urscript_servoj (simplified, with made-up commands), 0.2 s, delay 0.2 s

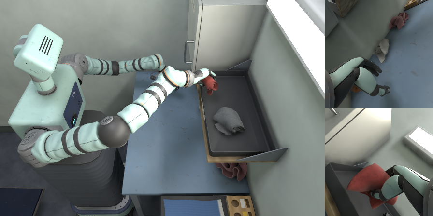R joints 117 34 -93 73 64 -47 87, 664 63 439, 52 19 -84, 78 30 55, 14, tips 12 24 105, 18 51 105, 3 50 106. L joints 25 44 -3 102 72 -92 33, 523 336 132, 0 0 -100, -97 23 0, 39, tips 12 -13 105, 18 -65 106, 3 -65 105. Torso joints 285. Base. Camera 488 -590 1072, -2 63 -77, 100 0 -2
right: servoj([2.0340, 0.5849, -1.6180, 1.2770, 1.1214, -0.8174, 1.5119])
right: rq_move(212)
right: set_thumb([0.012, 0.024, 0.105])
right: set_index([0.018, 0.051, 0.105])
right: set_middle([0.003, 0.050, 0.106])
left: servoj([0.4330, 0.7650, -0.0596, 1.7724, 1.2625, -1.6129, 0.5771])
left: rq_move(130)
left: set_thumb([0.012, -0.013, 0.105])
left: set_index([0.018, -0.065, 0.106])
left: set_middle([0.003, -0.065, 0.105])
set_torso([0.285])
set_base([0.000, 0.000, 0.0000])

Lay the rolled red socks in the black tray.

right: servoj([1.9721, 0.4412, -1.6076, 0.9271, 1.2167, -0.6451, 1.2248])
right: rq_move(253)
right: set_thumb([0.013, 0.029, 0.104])
right: set_index([0.017, 0.047, 0.105])
right: set_middle([0.003, 0.047, 0.104])
left: servoj([0.4334, 0.7664, -0.0588, 1.7748, 1.2646, -1.6150, 0.5794])
left: set_middle([0.003, -0.065, 0.106])
set_base([0.000, 0.000, 0.0001])
